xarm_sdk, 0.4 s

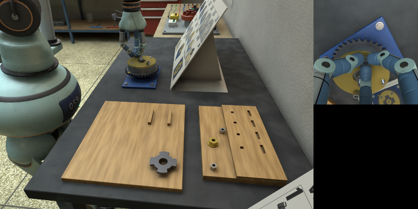R 268 153 947, -1 -1 -100, 89 45 -1, 7, tips 0 -12 146, 11 5 146, -10 5 146. Base. Camera 443 -610 1246, -11 82 -57, 99 11 -3
arm.set_servo_cartesian([268.1, 152.7, 946.8, -179.3, 0.0, 117.0])
arm.set_gripper_position(41)
arm.move_thumb(0.0, -11.5, 146.0)
arm.move_index(10.6, 4.9, 145.8)
arm.move_middle(-9.7, 5.5, 145.8)
base.move(0.0, 0.0, 0.0)

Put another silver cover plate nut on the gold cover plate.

arm.set_servo_cartesian([268.1, 153.6, 946.4, -179.8, 0.7, 60.8])
arm.set_gripper_position(0)
arm.move_thumb(0.0, -2.0, 141.1)
arm.move_index(-1.8, -1.5, 138.3)
arm.move_middle(1.4, -2.1, 138.9)
base.move(0.1, 0.0, 0.0)
